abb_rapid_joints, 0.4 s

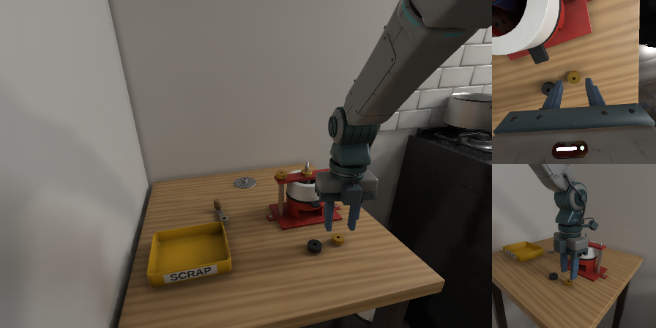R joints 21 29 7 107 -6 44 2, 529 -130 51, 0 -1 -100, -22 -98 1, 40. Torso joints 454. Camera 123 159 407, 90 -18 -41, -22 -98 -4
MoveAbsJ [21.2,29.0,7.4,107.1,-5.7,44.2,2.0], vmax, fine, tool0;
g_MoveTo 40.1;
Set_torso [453.9];

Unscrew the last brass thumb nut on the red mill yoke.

MoveAbsJ [13.6,24.7,0.3,100.3,-0.4,55.2,41.6], vmax, fine, tool0;
g_MoveTo 43.1;
Set_torso [452.9];
